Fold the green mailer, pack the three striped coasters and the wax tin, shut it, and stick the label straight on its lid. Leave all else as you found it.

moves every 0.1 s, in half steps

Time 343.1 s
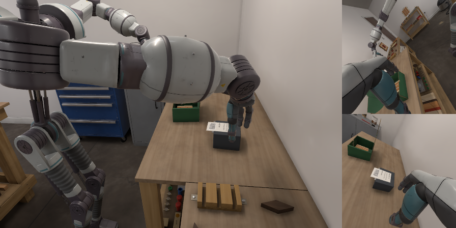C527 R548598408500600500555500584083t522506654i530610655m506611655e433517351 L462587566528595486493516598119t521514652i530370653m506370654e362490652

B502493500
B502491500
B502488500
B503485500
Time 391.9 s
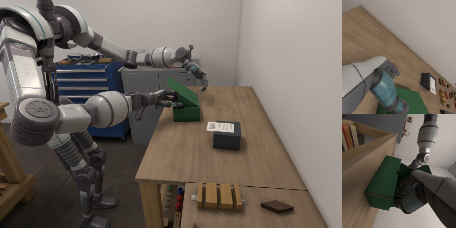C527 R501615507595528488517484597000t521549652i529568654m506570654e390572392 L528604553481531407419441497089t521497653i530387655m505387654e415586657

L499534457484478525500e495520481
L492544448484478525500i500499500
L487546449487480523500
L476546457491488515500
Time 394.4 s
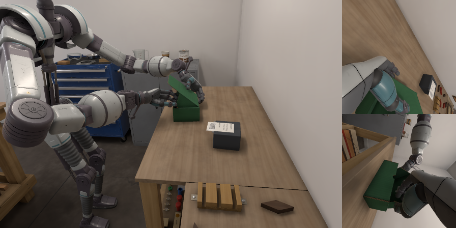C527 R492612506595528488517484597018t522538652i529577654m506577654e385571389 L524615540491518402432427493092t522498653i530386655m506386655e411594652

R467482427499500506500t500495501i500506501m500505501e445448447
R485484417500498513500t499499500i500503500m500503500e453428448 L499502498500500497500t499499500i500501500
R496482437500496526500t499497500i500504500m500504500 L495506504502500486500t500496500m501501499
R497484464499496534500t499500500i500501500m500501500 L491510507503502475500t500491500i500504500m501502499
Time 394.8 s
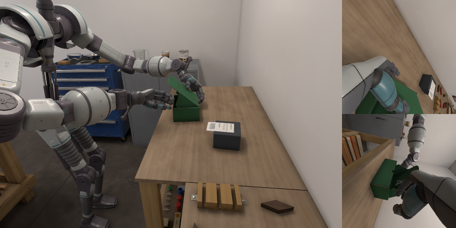C527 R487609493593534488518485597026t522534653i529581655m506581655e376557378 L523615540492518402431428492092t522498653i530386655m505386655e410594652

R495486484500496538500t500498500i500503500m500503500e516428482 L488516507504502469500t499487500i500507500m501504499
R495486491500496538500i500501500m500501500e518438488 L489516506504502469500t498489500
R498486494500494538500t500498500i500502500m500502500e522442493 L491516502504502469500t497488500i500507500m500505500
R501484494499494537500t500499500i501500500e526440497 L493514501504502469500t497494500i500503500
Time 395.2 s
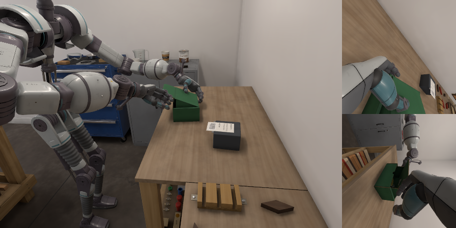C527 R485607489582557491518490598031t521532653i529584655m506584655e379544376 L521618541494522403418444492079t525490653i530393655m506389654e405598655

R499486496499496537500t500498500i500501500m500502500e527444502 L492516499502502470500i500502500m500504500
R499486498499496537500t500499500i500501500m500501500e529446505 L493516501502500470500i500501500m500504500
R498488501500494538500t500499500m500501500e537440509 L494514502501500476500t497498500
R500490503501494540500t500499500i500501500 L496510501500500487500
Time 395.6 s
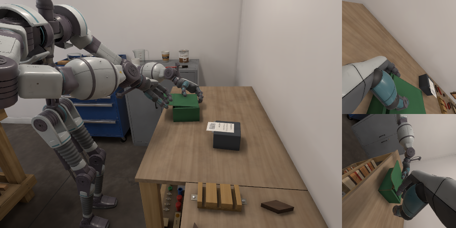C527 R484605488563578494515496599033t521531653i530585655m506585655e385533376 L520620541499525403407464492071t525486654i530396655m507393654e400601655

R501488507500494541500i500501500m500501500 L500504500t497500500m499502500
R500490513498494542500 Li500499500
R497496535500494541500
R494504563501492537500 Lt497500500
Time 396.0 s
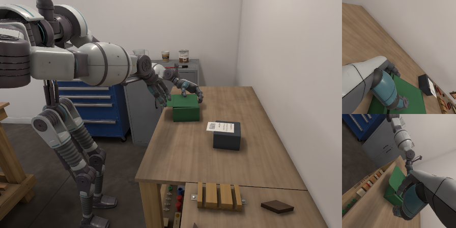C527 R483603490542591496512499599035t521530653i530586655m506586655e395523381 L520621541499525403406466492071t525487654i530396655m506394654e399601655

R493510590502492534500 Lt497501500m500501500
R493512607502490532500e597502571
R494516615501490530500e599504580
R494516615500490528500e593512585
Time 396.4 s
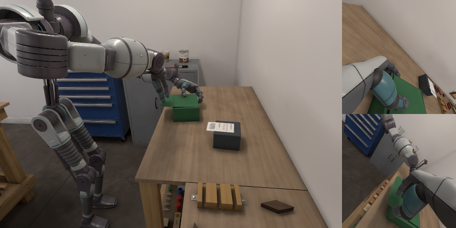C527 R480606512517599499505500600035t521530653i530586655m506586655e415523395 L520621541499525403406466492072t525487654i530395655m506394654e399601655

R494512589502494522500e566516567
R496506544
R498502507501500502500
hold
